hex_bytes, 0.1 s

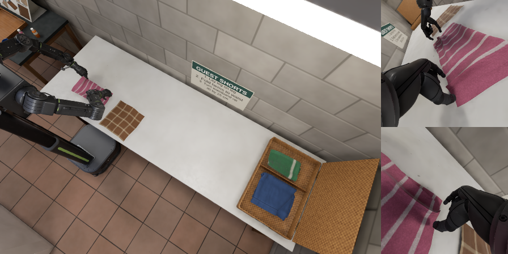R -642 1552 829, 0 100 0, 57 0 82, 31, tips 13 9 104, 13 69 105, 5 37 62, -8 34 55, -18 33 50. L -867 1553 1012, 0 100 0, -88 0 47, 31, tips 13 -9 104, 13 -69 105, 5 -37 62, -8 -34 56, -18 -32 50. Base. Camera 1583, 3 94 34, 100 -3 0

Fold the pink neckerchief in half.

8037F77937D880D7E09B080080080080080080080080080080080080080080080080D7F97918257F97779B0800800800800800800800800800800800800800800800800800800
